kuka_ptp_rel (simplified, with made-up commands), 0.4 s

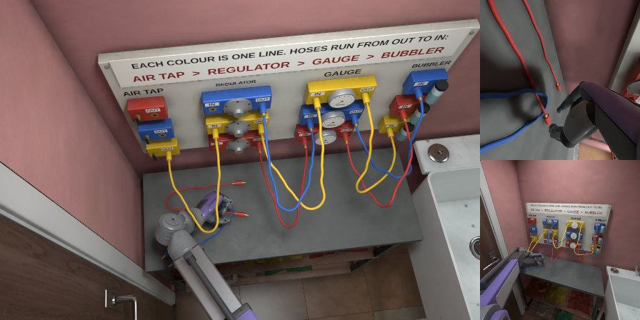R joints -23 75 170 -57 -80 42, 683 78 48, -27 -66 -70, 92 -38 0, 9, tips 15 28 122, 15 67 123, 6 36 87, -8 31 78, -18 32 71. Torso joints 687. Base. Camera 327 128 1277, 38 -9 -92, -24 -97 0

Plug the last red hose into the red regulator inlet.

PTP_REL {A1 1.50, A2 -1.84, A3 1.1, A4 -0.76, A5 2.96, A6 0.12}
GRIP(9.5)
